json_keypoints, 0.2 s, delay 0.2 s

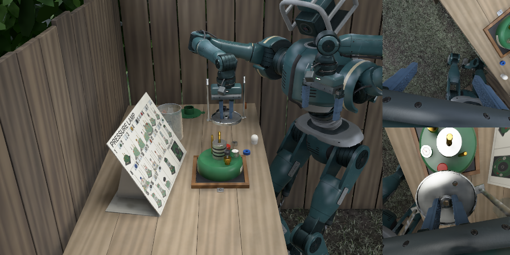R 383 -108 193, 0 0 -100, 82 -57 0, 23. L 314 273 332, 0 0 -100, 0 -100 0, 110. Base. Camera 1272 1048 881, -48 -75 -45, -83 55 -4
{"right": {"points": [382.9, -108.0, 312.8, 365.5, -95.4, 192.8, 400.8, -120.2, 192.9]}, "left": {"points": [314.5, 273.1, 451.7, 314.4, 208.1, 331.7, 314.4, 338.1, 331.7]}, "base": [0.0, 0.0, 0.000]}

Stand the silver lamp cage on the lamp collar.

{"right": {"points": [395.7, -96.4, 324.6, 387.0, -83.4, 204.5, 406.9, -108.8, 204.6]}, "left": {"points": [314.4, 273.1, 451.7, 314.3, 208.0, 331.8, 314.4, 338.0, 331.7]}, "base": [0.0, -0.1, 0.000]}
